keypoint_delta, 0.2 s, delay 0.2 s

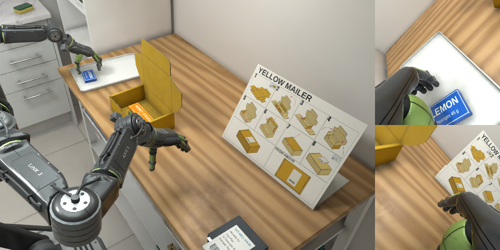R -67 779 771, 10 100 -1, 70 -6 71, 96, tips 15 -13 123, 21 106 124, 4 106 126, -13 107 122, -28 103 103. L -456 851 1402, 0 100 -1, -92 0 -40, 74, tips 15 -4 125, 21 -93 126, 4 -94 125, -12 -95 122, -28 -95 107. Base. Camera 1761, 0 65 76, 100 0 0

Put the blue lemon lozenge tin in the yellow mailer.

R499500500501500500501499500t500499500i500500500m500500500r500500500l500501500 L502532498496500499504500503t500504500i500499500m500500500r500500500l500500500 B500500500
